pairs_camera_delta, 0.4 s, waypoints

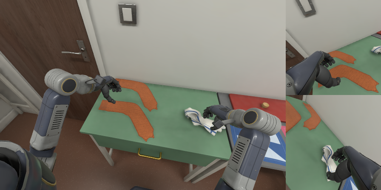R 313 127 616, -1 64 77, -15 -76 63, 47, tips 15 17 124, 21 78 126, 4 78 125, -12 78 122, -27 80 109. L -121 1 586, 37 62 69, -21 78 -59, 51, tips 15 -14 124, 21 -80 126, 4 -80 125, -12 -80 122, -27 -84 109. Base. Camera 1456, 0 -67 -75

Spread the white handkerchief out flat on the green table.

R: position x=+54 y=+13 z=+9 rotation rx=+0.4 ry=-5.7 rz=-6.2 grip=-10 thumb thumb_x=+0 thumb_y=+5 thumb_z=+0 index index_x=+0 index_y=-7 index_z=+0 middle middle_x=+0 middle_y=-6 middle_z=+0 ring ring_x=+0 ring_y=-6 ring_z=+0 little little_x=+0 little_y=-5 little_z=+0 | L: position x=+86 y=-31 z=+3 rotation rx=+0.2 ry=+12.1 rz=-9.4 grip=-12 thumb thumb_x=-1 thumb_y=-2 thumb_z=-1 index index_x=+0 index_y=+4 index_z=-1 middle middle_x=+0 middle_y=+2 middle_z=-1 ring ring_x=+0 ring_y=+2 ring_z=+0 little little_x=+0 little_y=+4 little_z=+0 | base forward=+0 left=+0 turn_left=+0.0
